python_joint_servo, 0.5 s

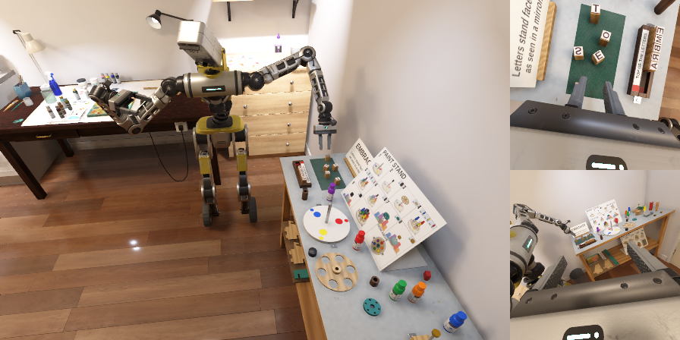R joints 15 48 42 115 -51 96 -26, 317 -305 414, 31 93 -19, 95 -32 -3, 110. L joints 31 116 -75 106 -54 19 -31, 302 563 104, 48 -1 -87, -2 -100 0, 31. Torso joints 448. Base. Camera 1468 98 983, -76 6 -65, 9 100 -2
right.servo_j([0.263, 0.846, 0.740, 2.000, -0.886, 1.682, -0.453])
right.gripper.move(0.110)
left.servo_j([0.538, 2.017, -1.301, 1.842, -0.951, 0.340, -0.549])
left.gripper.move(0.031)
torso.move(0.448)
base.move(0.000, 0.000, 0.000)

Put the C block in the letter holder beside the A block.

right.servo_j([0.262, 0.845, 0.741, 2.001, -0.886, 1.682, -0.453])
left.servo_j([0.729, 1.929, -1.527, 1.685, -0.801, 0.372, -0.822])
